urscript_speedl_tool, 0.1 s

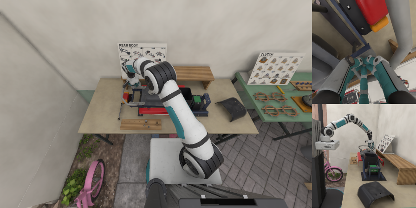R -188 702 654, 0 98 21, -1 -21 98, 8, tips 0 -11 146, 11 -3 146, 7 10 146, -8 10 147, -11 -4 147. Base. Head 0 57. Camera 906, 0 84 54, 100 0 0

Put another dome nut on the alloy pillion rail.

speedl(in_tool([0.004, -0.004, 0.017, 0.00, 0.00, 0.00]), a=5)
rq_move(255)
set_thumb([0.000, 0.000, 0.000])
set_index([0.000, 0.000, 0.000])
set_middle([0.000, 0.000, 0.000])
set_ring([0.000, 0.000, 0.000])
set_little([0.000, 0.000, 0.000])
set_base([0.000, 0.000, 0.00])
set_head([0.00, 0.00])
